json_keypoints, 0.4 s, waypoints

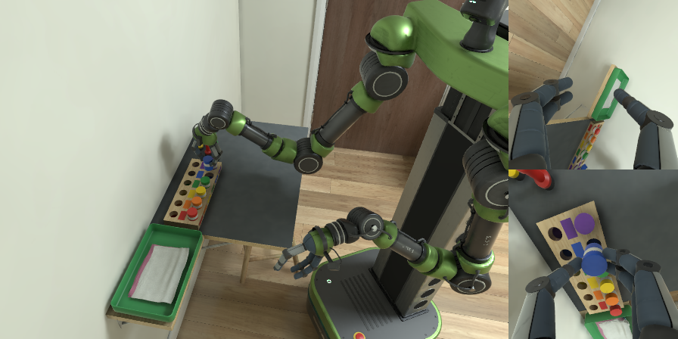R 589 -443 110, 0 0 -100, -73 68 0, 27, tips 0 -22 145, 12 21 146, -12 21 147. L 499 110 162, 71 0 -71, 71 0 71, 60, tips 0 39 145, 12 -38 146, -12 -38 147. Base. Camera 764 595 1045, -24 -69 -69, -95 33 0
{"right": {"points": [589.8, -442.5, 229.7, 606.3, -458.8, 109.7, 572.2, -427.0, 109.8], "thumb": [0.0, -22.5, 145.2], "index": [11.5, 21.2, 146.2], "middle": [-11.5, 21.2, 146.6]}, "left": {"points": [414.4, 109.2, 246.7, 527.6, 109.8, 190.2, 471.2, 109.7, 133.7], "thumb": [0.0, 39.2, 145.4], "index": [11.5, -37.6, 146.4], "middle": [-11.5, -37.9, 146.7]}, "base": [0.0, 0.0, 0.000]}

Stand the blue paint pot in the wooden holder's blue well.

{"right": {"points": [589.9, -440.4, 200.1, 601.9, -450.9, 80.1, 578.6, -429.9, 80.0], "thumb": [0.0, -12.9, 142.6], "index": [11.5, 12.9, 143.4], "middle": [-11.5, 11.7, 143.8]}, "left": {"points": [414.4, 109.1, 246.7, 527.6, 109.6, 190.3, 471.2, 109.5, 133.7], "thumb": [0.0, 39.4, 145.4], "index": [11.5, -38.0, 146.4], "middle": [-11.5, -38.2, 146.7]}}
